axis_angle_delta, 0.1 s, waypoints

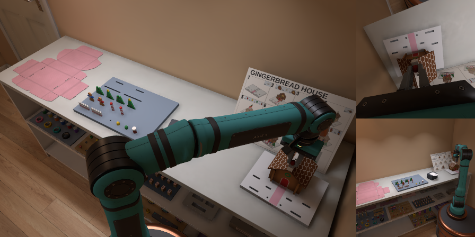R 385 -478 176, 0 0 -100, 41 91 0, 14. Camera -227 -277 959, 66 21 -72, 25 -97 -5

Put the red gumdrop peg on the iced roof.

position: 0.0 0.0 -0.5; rotation: 0.13 -0.98 0.18 0.2; gripper: 0.0
